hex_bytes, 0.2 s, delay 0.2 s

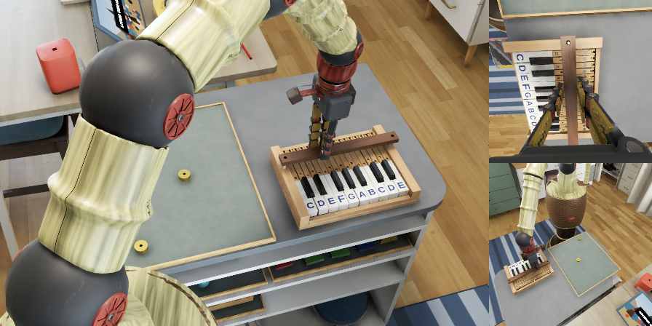R 177 937 880, -1 100 0, -27 0 96, 25. Base. Camera 1754, 0 75 66, 100 -1 0

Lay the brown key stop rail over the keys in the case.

7FD7FE852800800800FFF800800800
